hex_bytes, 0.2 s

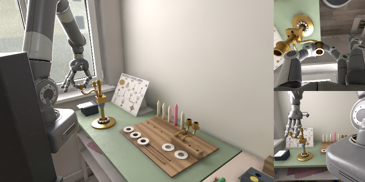R -370 331 1117, -8 100 5, -88 -5 -47, 18, tips 0 -22 175, 30 98 176, 0 20 177, -30 106 172. Base. Camera 1405, -2 33 95, 100 5 0

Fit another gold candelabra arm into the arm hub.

8077FB86F800800800FA8800800800800800800800800800800800800800800800
